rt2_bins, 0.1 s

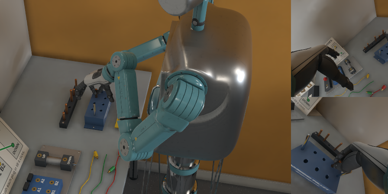R 423 -328 92, 8 0 -100, 100 -1 8, 0, tips 15 38 124, 24 52 126, 7 55 126. L 346 -23 351, 0 0 -100, -100 0 0, 96, tips 15 12 123, 21 -106 124, 4 -106 125. Base. Camera 13 1217 1565, 9 -72 -69, -99 -16 4

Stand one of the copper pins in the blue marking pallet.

0 128 128 127 128 128 128 255 128 125 129 128 130 129 128 130 129 128 128 128 128 128 128 0 128 128 128 128 128 128 128 128 128 128 128 128
